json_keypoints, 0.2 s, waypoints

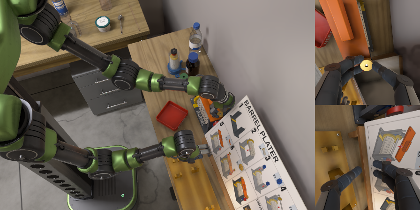R 647 -175 122, 63 12 -77, 75 14 64, 23, tips 0 -21 145, 12 20 146, -12 19 147. L 749 -10 164, 0 0 -100, 99 -14 0, 15, tips 0 16 143, 12 -16 146, -12 -16 145. Base. Camera 492 -589 1356, -2 49 -87, 99 -9 -7
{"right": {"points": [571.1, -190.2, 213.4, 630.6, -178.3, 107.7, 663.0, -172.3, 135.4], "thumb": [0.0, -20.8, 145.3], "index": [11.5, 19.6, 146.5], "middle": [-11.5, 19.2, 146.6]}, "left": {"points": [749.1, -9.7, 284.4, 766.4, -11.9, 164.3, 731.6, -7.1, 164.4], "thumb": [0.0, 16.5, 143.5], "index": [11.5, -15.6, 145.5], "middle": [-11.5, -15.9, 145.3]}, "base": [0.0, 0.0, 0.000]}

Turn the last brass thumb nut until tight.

{"right": {"points": [569.9, -189.6, 212.6, 629.9, -177.8, 107.0, 663.0, -172.0, 135.8], "thumb": [0.0, -21.4, 145.8], "index": [11.5, 20.1, 147.0], "middle": [-11.5, 20.2, 146.5]}, "left": {"points": [748.4, -8.7, 284.5, 759.0, -9.7, 164.5, 738.1, -6.5, 164.5], "thumb": [0.0, 4.0, 138.5], "index": [11.5, -5.6, 142.1], "middle": [-11.5, -5.9, 142.3]}, "base": [-0.1, 0.0, 0.000]}
